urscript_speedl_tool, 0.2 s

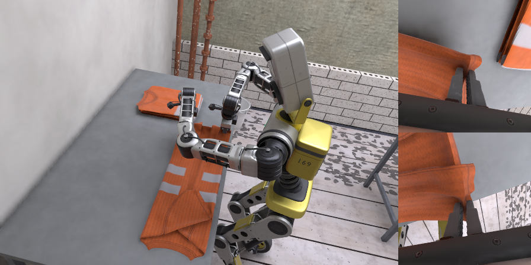R 218 872 1098, 5 96 27, 19 -28 94, 8. L 32 874 1136, 6 96 27, 19 -28 94, 8. Base. Camera 1778, 6 63 77, 99 -10 0

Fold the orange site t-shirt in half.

speedl(in_tool([0.004, 0.044, -0.090, -0.31, 0.00, 0.00]), a=5) # right
rq_move(240) # right
speedl(in_tool([0.002, 0.042, -0.092, -0.30, 0.00, 0.00]), a=5) # left
rq_move(241) # left
set_base([0.000, 0.000, 0.00])
